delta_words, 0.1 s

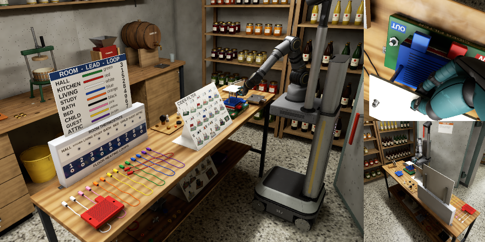R 372 646 1801, -43 10 90, -2 99 -12, 0, tips 13 34 104, 18 44 105, 4 45 105. Base. Camera 823, -2 44 90, 100 4 0

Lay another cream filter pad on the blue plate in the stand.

R down 26 tipnear 4 tipright 7 open 1t505527486i498482490m500489494 B500500500
